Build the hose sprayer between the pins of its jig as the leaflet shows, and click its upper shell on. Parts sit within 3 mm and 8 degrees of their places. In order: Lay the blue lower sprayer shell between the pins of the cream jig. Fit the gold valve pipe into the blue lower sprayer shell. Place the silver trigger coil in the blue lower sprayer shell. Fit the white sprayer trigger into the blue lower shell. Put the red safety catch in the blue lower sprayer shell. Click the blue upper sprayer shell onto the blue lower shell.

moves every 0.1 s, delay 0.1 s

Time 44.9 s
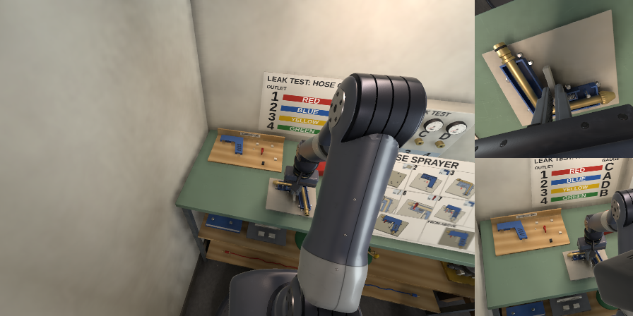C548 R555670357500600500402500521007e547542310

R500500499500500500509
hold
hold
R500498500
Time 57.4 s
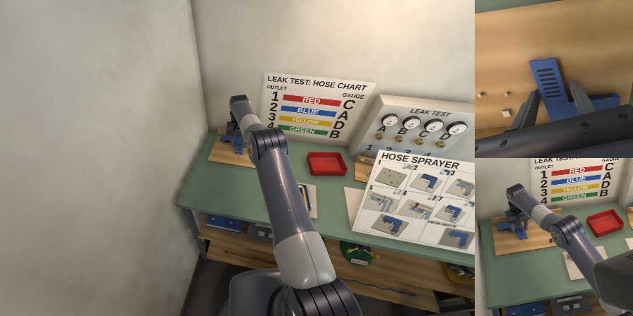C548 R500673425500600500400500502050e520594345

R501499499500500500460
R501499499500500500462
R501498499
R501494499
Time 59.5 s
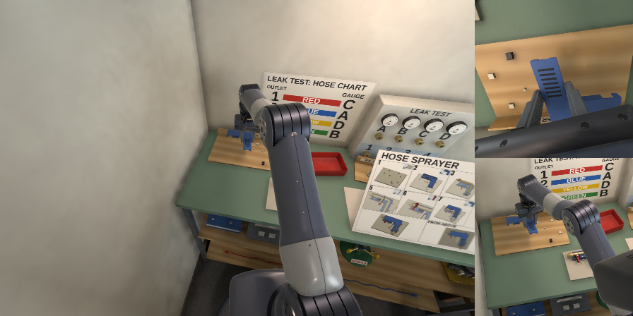C548 R513653410500600500400500502037e528561330

R535487459
R536490457
R536495457499501500500
R536499458
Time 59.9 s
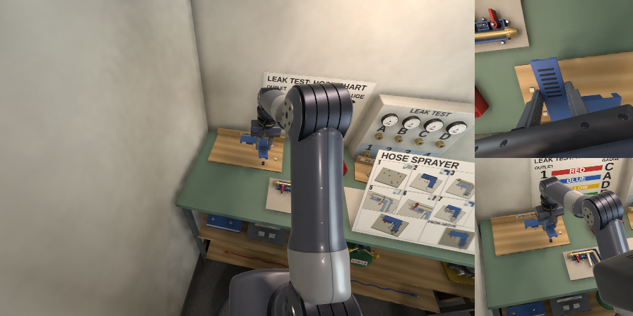C548 R529648393500600500400500503037e536546317

R537503457
R536508458
R535512459
R534516460
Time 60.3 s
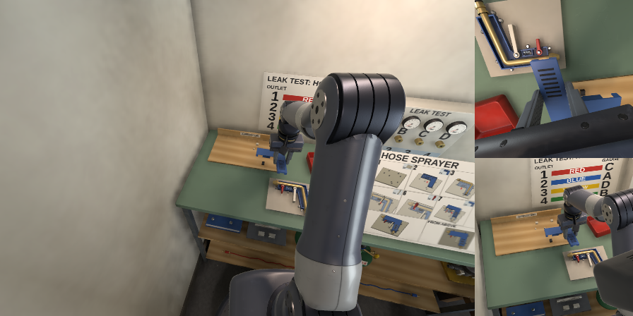C548 R545651374499600500400499503037e543539307

R533519461
R530520465
R526520470
R520516477
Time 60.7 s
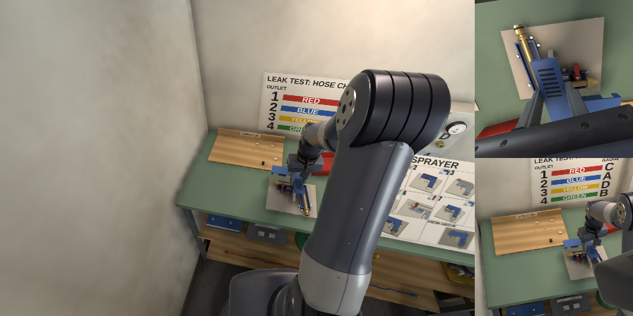C548 R559659358499600500400499503037e549537303

R512510485
R505504493
hold
hold
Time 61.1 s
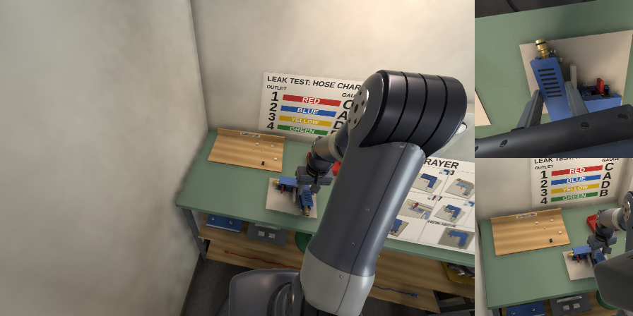C548 R563663353500600500400500503037e551538303

hold
hold
hold
R501500500
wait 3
R499503500
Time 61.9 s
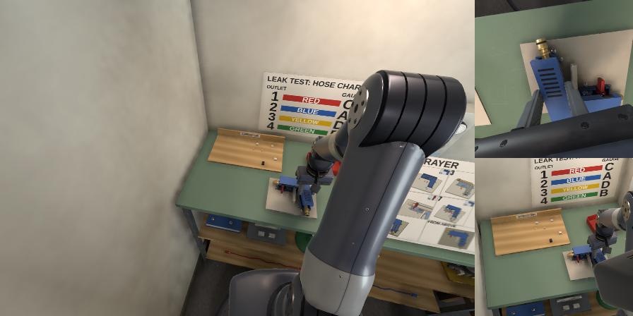C548 R563663353500600500400500503037e551538303

R499506500
R500507499
R500506499
R500506500501500500500
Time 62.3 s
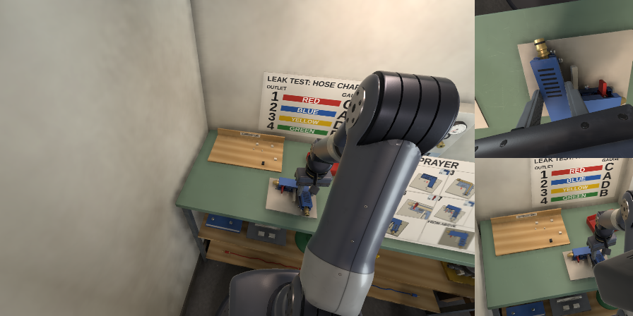C548 R563666353500600499400500503037e551539305

R500506500
R500506499
R500505499
R500504499
